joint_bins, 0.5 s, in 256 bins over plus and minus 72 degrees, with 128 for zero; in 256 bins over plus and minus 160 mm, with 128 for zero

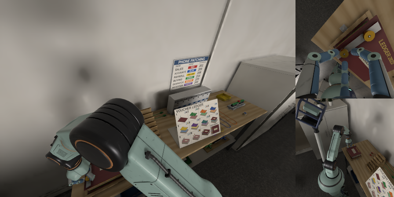R joints -47 37 96 -4 45 121, 357 390 105, -1 0 -100, 33 -95 0, 36, tips 0 -26 146, 24 13 146, -21 12 146. Torso joints 318. Base. Camera 49 174 738, 75 -33 -57, -40 -91 0

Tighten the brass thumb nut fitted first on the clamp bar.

136 137 109 129 138 81 68 128 128 128 127 128 128 128 128 128 128 128 128 128
